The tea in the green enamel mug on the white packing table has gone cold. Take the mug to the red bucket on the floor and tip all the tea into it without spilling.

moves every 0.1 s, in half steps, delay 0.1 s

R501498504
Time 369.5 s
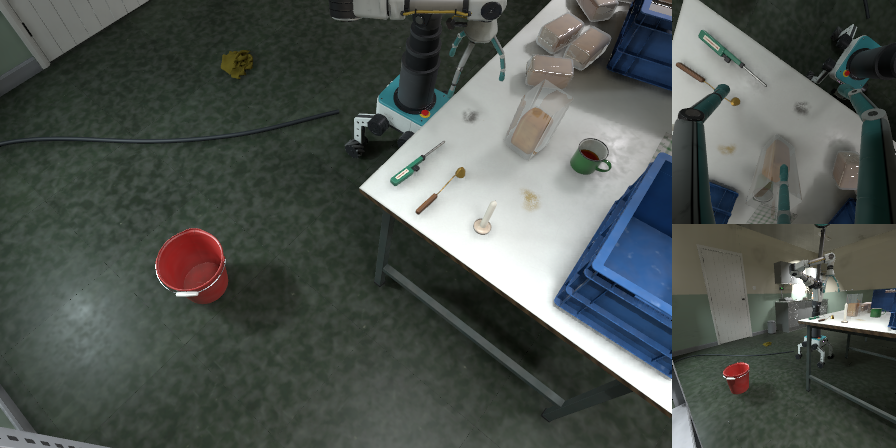C561 R589761519500600500563500578175t500404700i583548700m417548700e503702531

R504490501t500505500i496498500m504498500
R509478498
R516458489t500505500i496498500m504498500
R526438483t500504500i496498500m504498500
R530430482t500506501i492495502m508495502
R527438485t500521504i474485505m526485505
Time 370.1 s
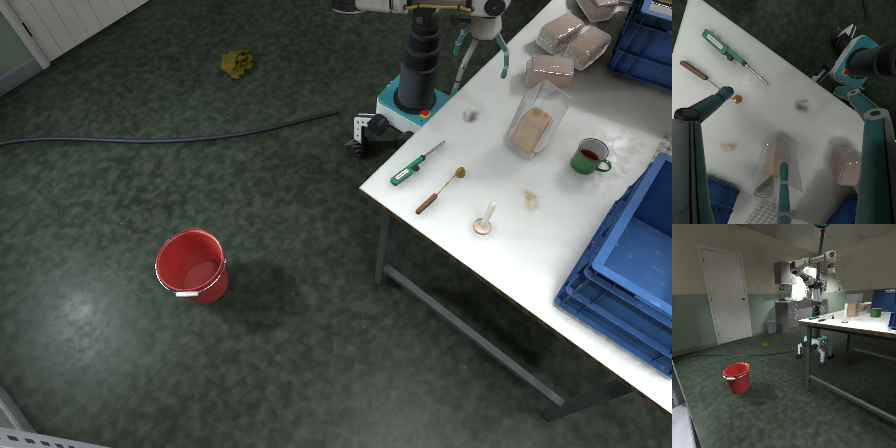C561 R591756518500600500563500578167t500410700i578545700m422545700e505696532

R518456489t500505501i495497501m505497501
Rt500494498i507504497m493504497
hold
R502494502
hold
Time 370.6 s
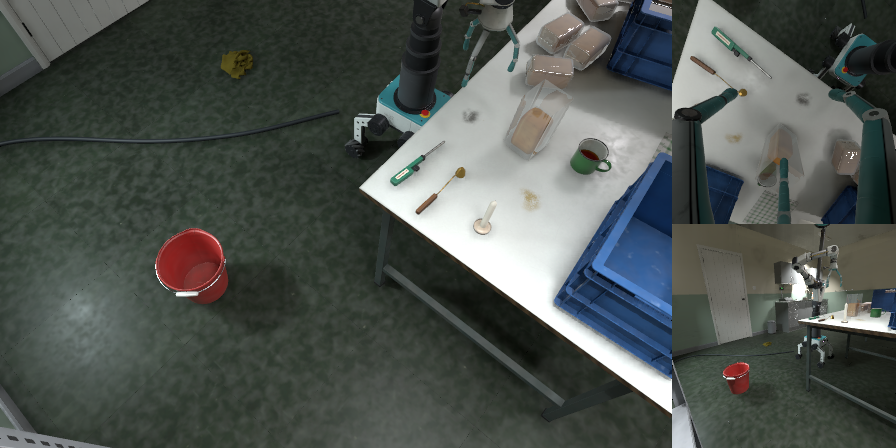C561 R595748515500600500563499578159t500413700i574543700m426543700e509688534

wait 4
R499496506
hold
hold
R501496504
R501496504
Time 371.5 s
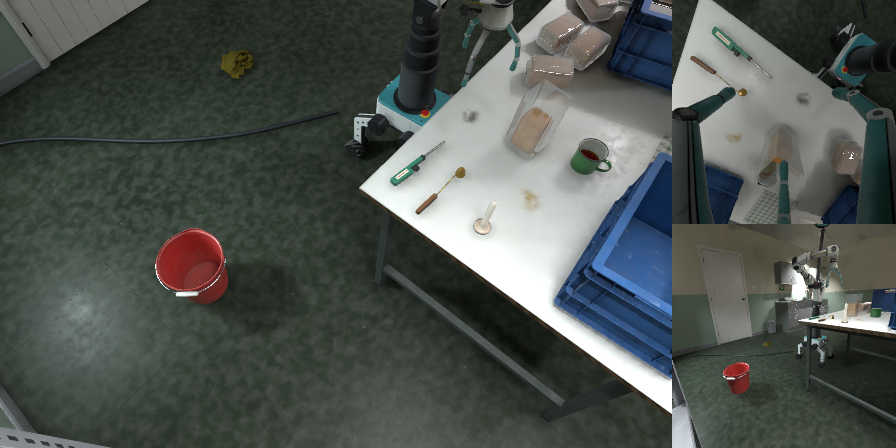C561 R595747515500600500563499578161t500412699i575543699m425543699e509688534

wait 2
B502500502
B511499512
B526499528
B540499544
B547499553
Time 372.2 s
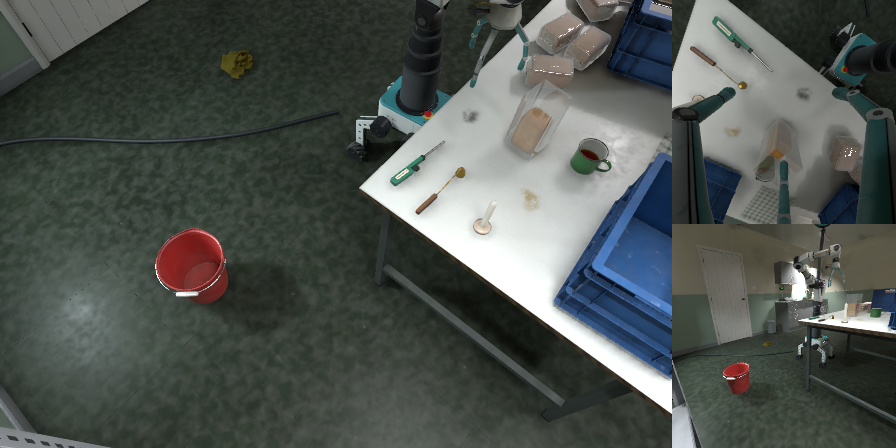C561 R603747513501600500559499580161t500412699i575543699m425543699e518687528

B547499552
B540500543
B526500528
hold
hold
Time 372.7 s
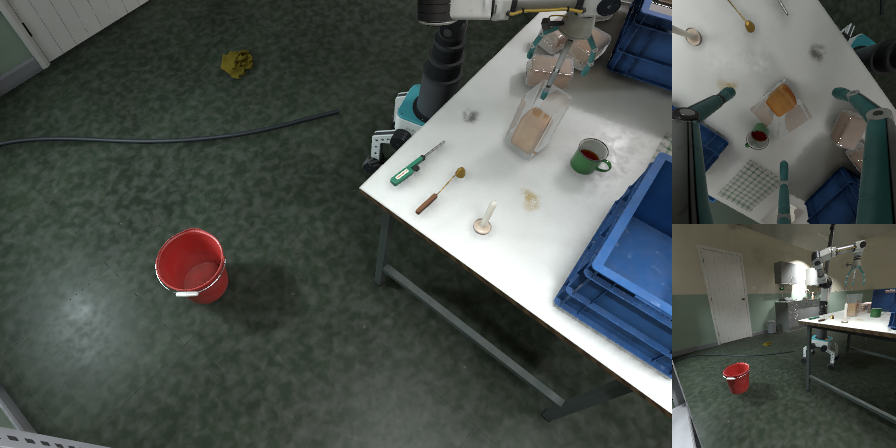C561 R645748505500600501545500589161t500412699i575543699m425543699e556687507

hold
hold
hold
hold
hold
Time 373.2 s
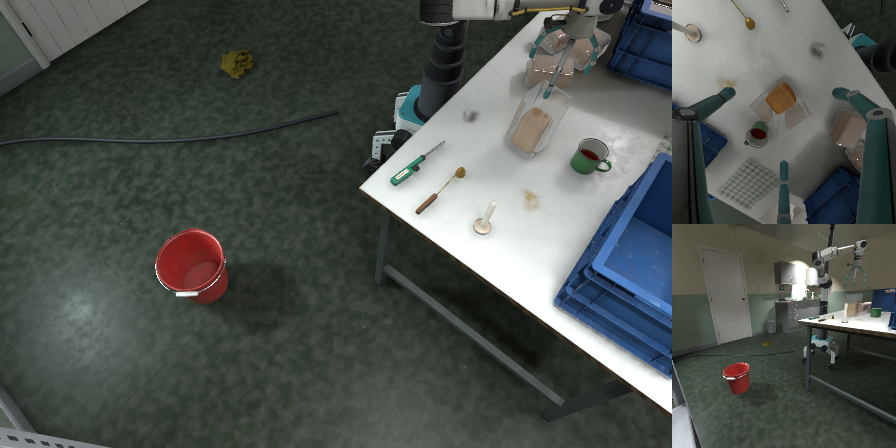C561 R644747505500600501545499589161t500412699i575543699m425543699e556687506

hold
R511494496t500502500i498499500m502499500
R524490491t500508500i493496500m507496500
R547484479t500512500i489494500m511494500
R570480467t500512500i489494500m511494500
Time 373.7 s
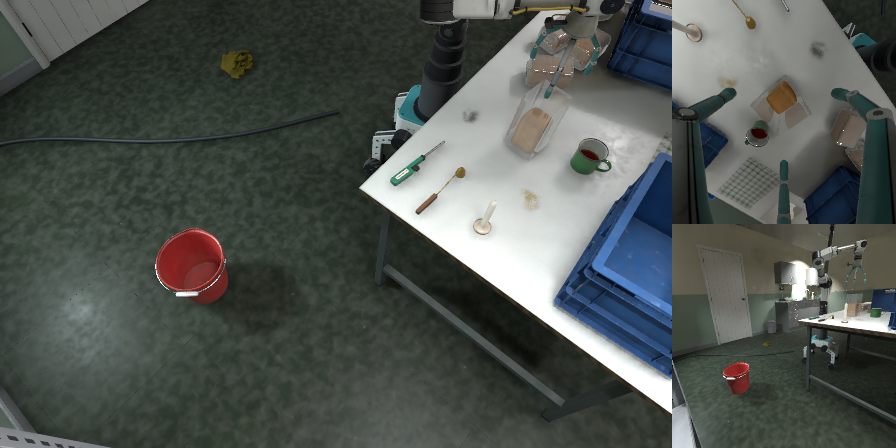C561 R646746504500600500545500589150t500418700i570541699m430541699e559684507

R593474455t500512500i489494500m511494500
R609474444498500500500t500505501i493496501m507496501
R622480439t500521500i474484500m526484500
R627496436t500503500i498499500m502499500e631474498
R625522437t500514499i485491499m515491499e629498489
